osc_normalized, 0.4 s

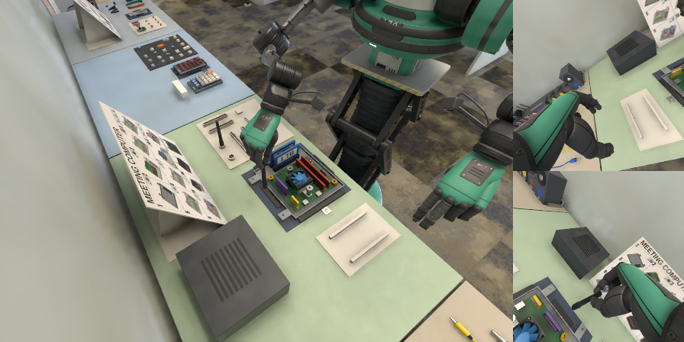R 549 -31 172, 6 1 -100, 98 17 6, 0, tips 15 38 124, 17 58 125, 6 45 63, -10 43 56, -22 42 51. L 413 328 212, 0 -1 -100, -100 1 0, 68, tips 16 -5 125, 23 -88 126, 6 -89 126, -10 -40 66, -21 -39 59. Base. Camera 846 295 703, -39 -47 -79, -72 69 -5

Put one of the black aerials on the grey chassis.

[0.060, 0.429, -0.026, -0.004, 0.006, 0.054, 1.00, 0.000, 0.000, 0.000, 0.000, 0.000, 0.000, 0.000, 0.000, 0.000, 0.000, 0.000, 0.000, 0.000, 0.000, 0.000, 0.000, 0.000, 0.000, 0.000, 0.000, 0.000, -0.42, 0.000, 0.000, 0.000, 0.000, 0.000, 0.000, 0.000, 0.000, 0.000, 0.000, 0.000, 0.000, 0.000, 0.000, 0.000, 0.000, 0.000, 0.000]
